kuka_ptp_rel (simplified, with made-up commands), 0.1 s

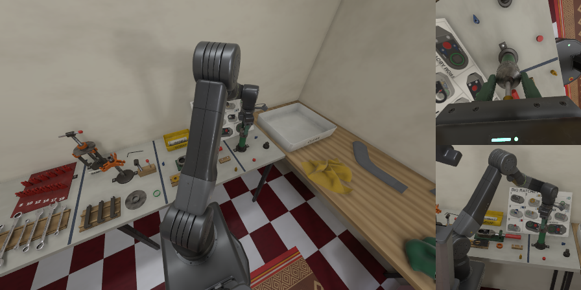R joints 40 45 71 0 64 -115, 472 -416 165, 0 0 -100, -97 26 0, 48. Torso joints 474. Camera -78 -32 719, 64 -25 -72, -36 -93 0

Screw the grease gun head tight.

PTP_REL {A1 0.02, A2 0.12, A3 -0.26, A4 0.00, A5 0.23, A6 11.44}
GRIP(36.0)
